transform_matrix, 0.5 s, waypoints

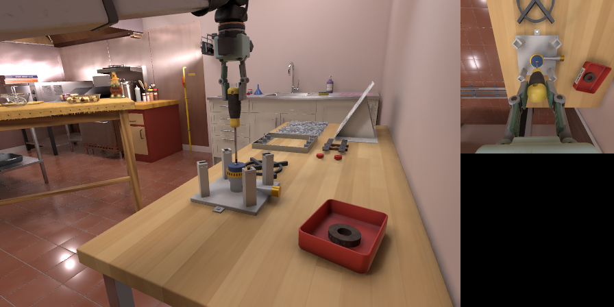R 825 -228 273, 0 0 -100, 2 -100 0, 32. Base. Camera 239 -508 311, 85 44 -28, 44 -90 -4
matrix: 1.000 0.018 0.002 0.825 0.018 -1.000 0.000 -0.228 0.002 0.000 -1.000 0.273; gripper: 0.032
base: 0.000 0.000 0.000

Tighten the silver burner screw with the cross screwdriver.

matrix: 0.588 0.809 0.002 0.826 0.809 -0.588 0.001 -0.228 0.002 0.001 -1.000 0.277; gripper: 0.000
